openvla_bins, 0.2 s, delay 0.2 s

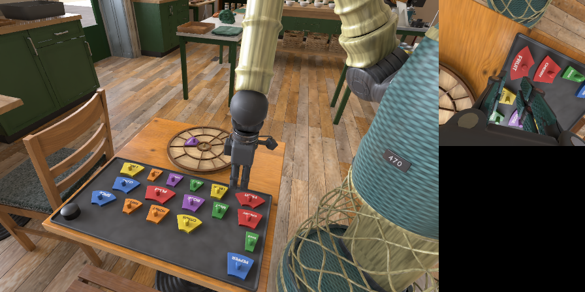R 58 95 657, -4 79 61, -18 60 -78, 30. Base. Camera 1299, 3 -79 -61

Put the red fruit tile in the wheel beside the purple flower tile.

130 134 129 128 132 131 68 128 128 128
